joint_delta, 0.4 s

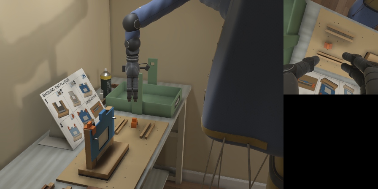R joints 106 58 -122 122 -69 -3 39, 608 -362 198, 0 1 -100, -37 93 1, 57, tips 0 -41 176, 15 39 178, -15 39 178. Torso joints 855. Camera 1 1133 843, 32 -87 -37, -94 -35 1

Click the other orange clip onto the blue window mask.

R440497485466544453551501t500500500i500500500m500500500 T499
